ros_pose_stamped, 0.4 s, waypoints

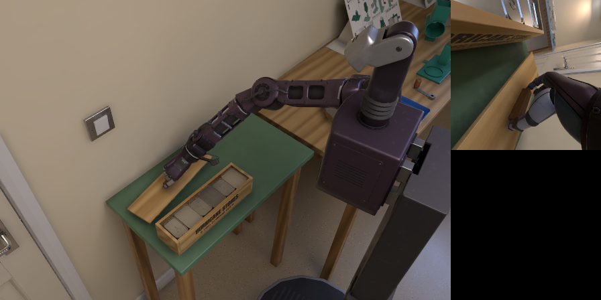R 600 62 925, 50 -1 -86, 2 100 0, 45, tips 13 -1 105, 14 76 106, 5 38 53, -8 34 48, -18 35 43. Base. Camera -37 709 2039, 37 -57 -74, -84 -55 0
pose: {position: {x: 0.5997, y: 0.0620, z: 0.9246}, orientation: {x: 0.009, y: 0.965, z: -0.002, w: 0.260}}
gripper: {position: 0.0450}
thumb: {thumb_x: 0.0132, thumb_y: -0.0007, thumb_z: 0.1049}
index: {index_x: 0.0136, index_y: 0.0763, index_z: 0.1055}
middle: {middle_x: 0.0053, middle_y: 0.0376, middle_z: 0.0532}
ring: {ring_x: -0.0079, ring_y: 0.0344, ring_z: 0.0477}
little: {little_x: -0.0183, little_y: 0.0352, little_z: 0.0428}
base: {forward: 0.0000, left: 0.0000, turn_left: 0.000}

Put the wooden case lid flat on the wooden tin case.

pose: {position: {x: 0.5617, y: 0.0679, z: 1.0028}, orientation: {x: 0.009, y: 0.966, z: -0.001, w: 0.260}}
gripper: {position: 0.0303}
thumb: {thumb_x: 0.0136, thumb_y: 0.0213, thumb_z: 0.1054}
index: {index_x: 0.0136, index_y: 0.0533, index_z: 0.1035}
middle: {middle_x: 0.0053, middle_y: 0.0376, middle_z: 0.0531}
ring: {ring_x: -0.0080, ring_y: 0.0346, ring_z: 0.0475}
little: {little_x: -0.0180, little_y: 0.0345, little_z: 0.0432}
base: {forward: -0.0004, left: -0.0005, turn_left: 0.000}
